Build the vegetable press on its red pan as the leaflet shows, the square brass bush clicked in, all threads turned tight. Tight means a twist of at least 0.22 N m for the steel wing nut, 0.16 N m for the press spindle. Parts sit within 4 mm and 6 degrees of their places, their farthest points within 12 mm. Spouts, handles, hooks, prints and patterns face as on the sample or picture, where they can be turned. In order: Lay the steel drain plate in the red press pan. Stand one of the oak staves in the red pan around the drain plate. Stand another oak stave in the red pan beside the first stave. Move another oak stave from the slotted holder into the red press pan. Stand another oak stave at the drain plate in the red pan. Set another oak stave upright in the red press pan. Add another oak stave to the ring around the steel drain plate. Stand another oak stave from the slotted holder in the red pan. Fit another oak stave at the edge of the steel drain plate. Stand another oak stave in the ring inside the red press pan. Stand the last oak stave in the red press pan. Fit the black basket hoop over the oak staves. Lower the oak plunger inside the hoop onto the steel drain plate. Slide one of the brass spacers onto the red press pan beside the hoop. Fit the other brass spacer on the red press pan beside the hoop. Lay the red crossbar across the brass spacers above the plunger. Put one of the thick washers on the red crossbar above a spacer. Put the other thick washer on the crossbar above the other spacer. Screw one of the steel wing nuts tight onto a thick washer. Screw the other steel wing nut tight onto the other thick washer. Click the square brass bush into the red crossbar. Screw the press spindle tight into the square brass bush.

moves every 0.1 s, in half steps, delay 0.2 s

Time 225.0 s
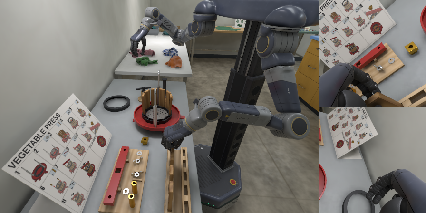C534 R470580508500600500425500434027t515526625i524568626m506568625r490541566l479539560e536569571 L515636375500600500600500492010t515467624i524442625m507443626r490460566l479461559e616601368

L503480499t500492498i499502499m499505498r500500499
L502464501t502482494i498504497m500509496r500500497l500500498
L502460501t502477492i498507496m500511495
L499464504i498509496r500500497l501500497
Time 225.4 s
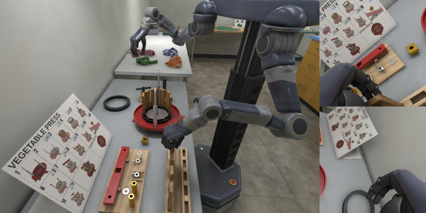C534 R470580508500600500425500434027t515526625i524568626m506568625r490541566l479539560e536569571 L515633375500600500600500492009t515467624i524444625m506444626r490460566l479461559e616601368

L492470516500496500500t501481493r500500497
L480472530500492500500i498509497r500500497l501499498
L464468548500490500500r500500497l500500498e443488484
L449460562500486500500e420484483
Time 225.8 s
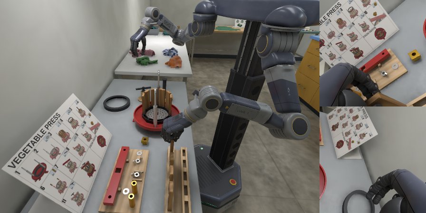C534 R470580508500600500425500434027t515526625i524568626m506568625r490541566l479539560e536569571 L513626377500600500600500494007t516465624i524443625m507444625r490460562l479460556e613599365

L439458567500482500500r500500497l500500498e401480490
L433460569500478500500e390476497
L429462568500476500500e383470507
L426464569499476502500r500499498l500499498e384466519
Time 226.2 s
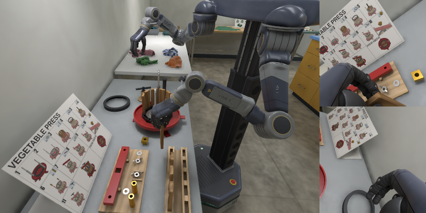C534 R470580508500600500425500434027t515526625i524568626m506568625r490541566l479539560e536569571 L499617392500600500600499508007t516465624i523443625m507444625r490460559l479460553e591594362

L427466571499476502500e387464533
L432472577499474502500e393464547
L446482586500472500500r499498499l500499499e404468559
L459492595502474501500e417472568
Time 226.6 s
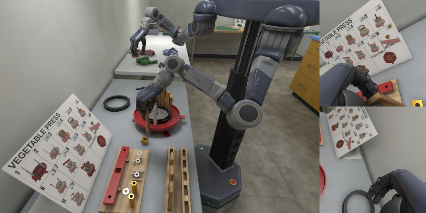C534 R470580508500600500425500434027t515526625i524568626m506568625r490541566l479539560e536569571 L485611406500600500597500524007t516465624i523443625m507444625r490459557l478459551e572589366

L481500598501476503500e435482570
L498506597499480502500e449490570
L509510588499484502500e462494566
L514512576500486500500
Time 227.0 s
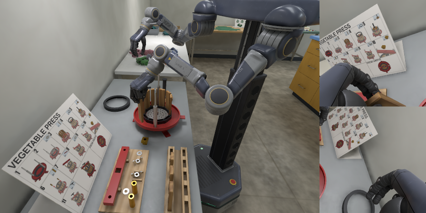C534 R470580508500600500425500434027t515526625i524568626m506568625r490541566l479539560e537569571 L477610426500600500591500542007t516465624i523443625m507444625r490458556l478458551e554583380

L516512566502488501500
L517512557502492501500
L514512540500494500500
L511512527
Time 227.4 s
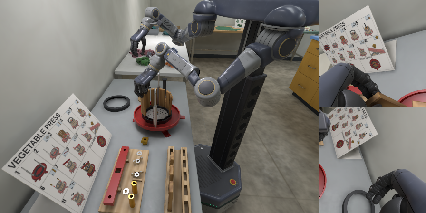C534 R470580508500600500425500434027t515526625i524568626m506568625r490541566l479539560e536569571 L480613444500600500586500552007t516465624i523443625m507444625r490458556l478458551e547582395

L508514513500498500500
L505514503
hold
hold
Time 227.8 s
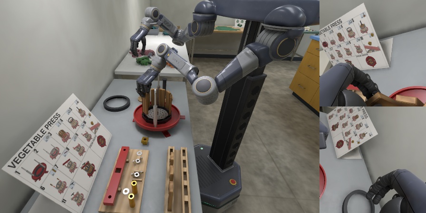C534 R470580508500600500425500434027t515526625i524568626m506568625r490541566l479539560e536569571 L481616448500600500584500553007t516465624i523443625m507444625r490458556l478458551e546583398

L503498499
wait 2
L501502498500502500500
L499506497498504499500
L499508497496506499500i499508497m498511494r500499500
